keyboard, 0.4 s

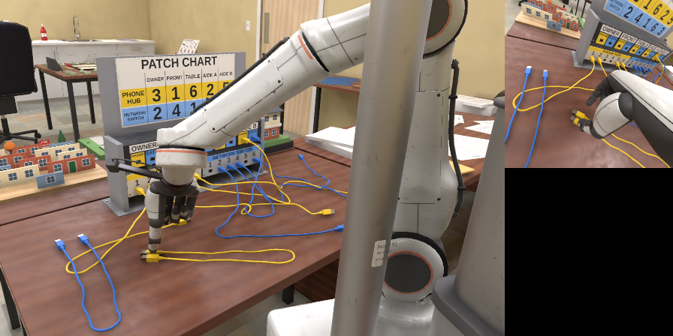R -207 459 762, -20 98 -3, -15 0 99, 23, tips 22 36 177, 22 98 178, 9 62 105, -14 57 94, -30 55 85. Base. Camera 508, 1 36 93, 100 -2 0

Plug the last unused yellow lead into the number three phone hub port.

> a14 f1 w1 x6 thumb 0 3 0 index 0 -3 0
